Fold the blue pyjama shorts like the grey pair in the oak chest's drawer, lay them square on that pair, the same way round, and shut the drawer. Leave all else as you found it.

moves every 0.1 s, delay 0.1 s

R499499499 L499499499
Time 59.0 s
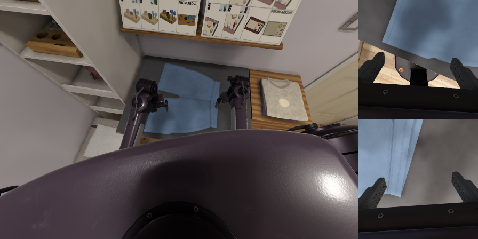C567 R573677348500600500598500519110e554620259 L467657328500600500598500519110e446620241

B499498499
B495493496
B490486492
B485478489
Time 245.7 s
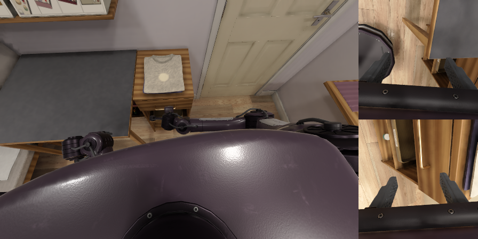C567 R486676334496583556494444583082e574607288 L412657284498597526493474596095e458616208

R513485481492500500511 L500500498500500500505
R513486482493500499500 L500500499
R514486483493501499509 L500499500500500500505
R513487484494500499500
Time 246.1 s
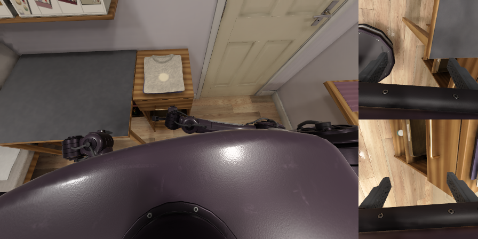C567 R492670326496589546494454589102e580610277 L411657284498597526493474596105e458616207

R512488485494500499508 L500500499500500500505
R511489486494500499500
R509491488495500500500 L501500499
R505495493
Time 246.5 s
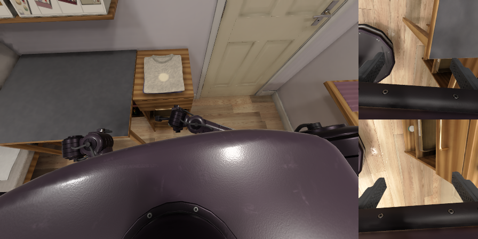C567 R496665320497593538494462592110e582613266 L411658284498597526493474596110e458616208

R502498498
hold
hold
hold
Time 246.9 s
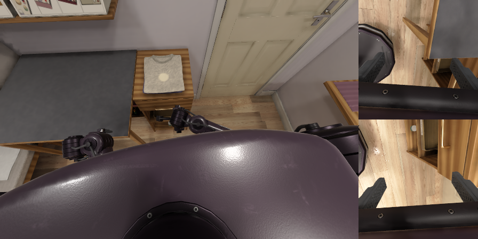C567 R497665320497593538494462592110e582613265 L412658284498597526493474596110e458616207

hold
hold
hold
hold
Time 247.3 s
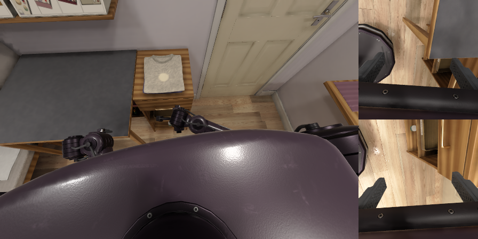C567 R497665320497593538494462592110e582613265 L412658284498597526493474596110e458616208

hold
hold
hold
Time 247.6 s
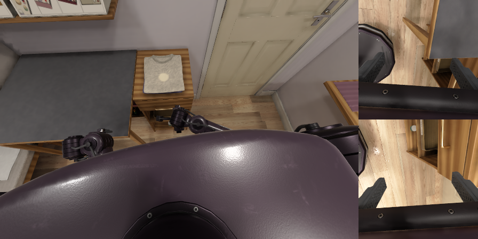C567 R497665320497593538494462592110e582613265 L412658284498597526493474596110e458616208

hold
hold
hold
hold
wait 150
done
